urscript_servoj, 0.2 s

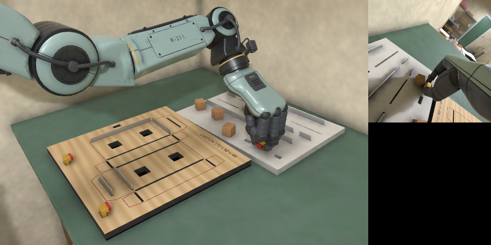R joints 6 47 46 -37 -93 90, 742 -192 34, 0 0 -100, -14 -99 0, 4, tips 20 39 148, 21 72 150, 8 53 87, -13 49 77. Torso joints 623. Base. Camera 176 -535 447, 61 63 -48, 70 -72 -5
servoj([0.1026, 0.8128, 0.8038, -0.6463, -1.6294, 1.5720])
rq_move(246)
set_thumb([0.020, 0.039, 0.148])
set_index([0.021, 0.072, 0.150])
set_middle([0.008, 0.053, 0.087])
set_ring([-0.013, 0.049, 0.077])
set_torso([0.623])
set_base([0.000, 0.000, 0.0000])

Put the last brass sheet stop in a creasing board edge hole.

rq_move(255)
set_thumb([0.019, 0.047, 0.147])
set_index([0.022, 0.065, 0.148])
set_middle([0.008, 0.053, 0.083])
set_ring([-0.013, 0.048, 0.075])
set_base([0.000, 0.000, -0.0003])
